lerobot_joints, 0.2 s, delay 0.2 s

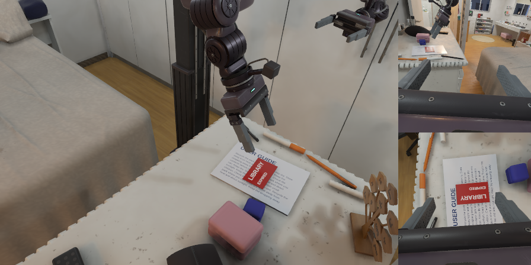R joints 118 -7 119 102 66 -8 -10, 536 -436 1151, 50 7 -86, 13 -99 0, 99. L joints 60 54 -68 94 -40 59 -134, 470 56 1220, -24 -97 -7, -97 24 2, 110. Torso joints 891. Camera 767 -887 1593, -51 54 -67, 73 68 0
{"right_j1.pos": 118.4, "right_j2.pos": -7.2, "right_j3.pos": 118.9, "right_j4.pos": 101.9, "right_j5.pos": 65.5, "right_j6.pos": -7.7, "right_j7.pos": -10.5, "right_grip.pos": 90, "left_j1.pos": 59.5, "left_j2.pos": 54.0, "left_j3.pos": -67.7, "left_j4.pos": 93.9, "left_j5.pos": -40.4, "left_j6.pos": 59.1, "left_j7.pos": -134.4, "left_grip.pos": 100, "t1.pos": 891.5}

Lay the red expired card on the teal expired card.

{"right_j1.pos": 123.7, "right_j2.pos": -12.1, "right_j3.pos": 115.3, "right_j4.pos": 112.7, "right_j5.pos": 70.0, "right_j6.pos": -5.6, "right_j7.pos": -15.6, "right_grip.pos": 90, "left_j1.pos": 59.6, "left_j2.pos": 53.9, "left_j3.pos": -67.7, "left_j4.pos": 93.7, "left_j5.pos": -40.5, "left_j6.pos": 59.1, "left_j7.pos": -134.3, "left_grip.pos": 100, "t1.pos": 891.1}
